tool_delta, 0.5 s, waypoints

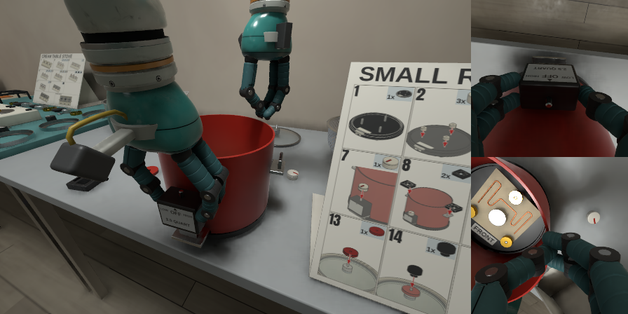R 52 92 349, 1 100 -1, 86 0 51, 0, tips 0 -1 142, 12 1 145, -12 3 145. L -72 163 183, 3 99 14, -95 -1 31, 54, tips 0 36 145, 12 -36 146, -12 -36 147. Base. Head -8 29. Camera 272, 0 48 88, 100 0 0

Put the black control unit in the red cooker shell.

R500500508500500500501t500496501i500503500m500503501 L502500516500500500485t500493499i500506499m500506499 B500500500
